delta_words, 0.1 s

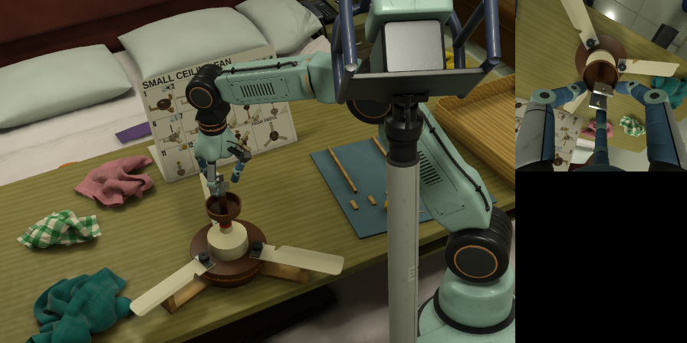R -142 1010 1148, 0 100 0, -95 0 -31, 50, tips 0 -33 147, 28 16 147, -29 17 147. Base. Camera 1290, -4 65 76, 100 6 0

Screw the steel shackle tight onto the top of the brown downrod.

R right 0 cw 29 close 1t500500500i500500500m500500500 B500500500
